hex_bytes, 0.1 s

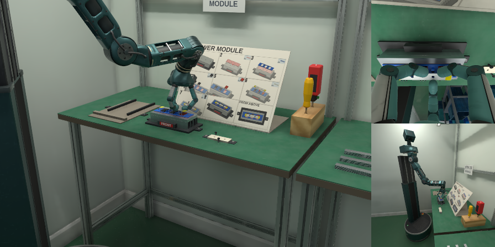R -32 445 1357, -9 98 -20, 47 -13 -87, 22, tips 0 -19 136, 16 9 136, -17 10 137. Base. Camera 1303, 0 34 94, 100 1 0

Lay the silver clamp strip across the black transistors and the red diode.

8007FC804800800800F48800800800800800800800800800800800800
